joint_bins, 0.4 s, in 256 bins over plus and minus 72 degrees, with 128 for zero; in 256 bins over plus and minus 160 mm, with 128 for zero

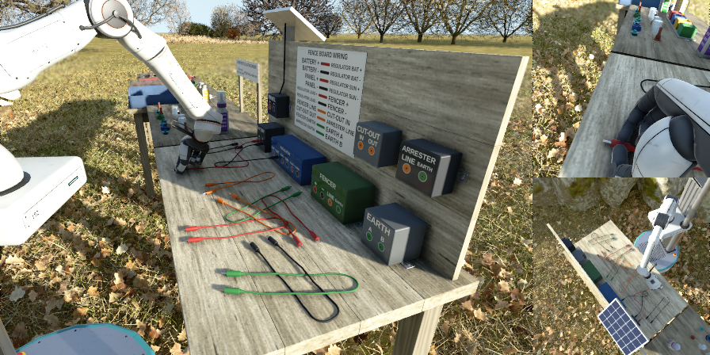R joints -43 58 85 -102 -59 103, 350 529 -3, -42 -5 -91, -12 99 0, 0, tips 25 51 154, 26 79 156, 9 61 96, -14 57 85, -30 57 77. Torso joints 591. Base. Camera 606 -636 495, 7 91 -42, 100 -7 0

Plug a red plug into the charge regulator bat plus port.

128 126 129 128 128 129 1 130 140 122 130 117 121 128 129 124 128 129 126 127 129 126 128 128 128 128
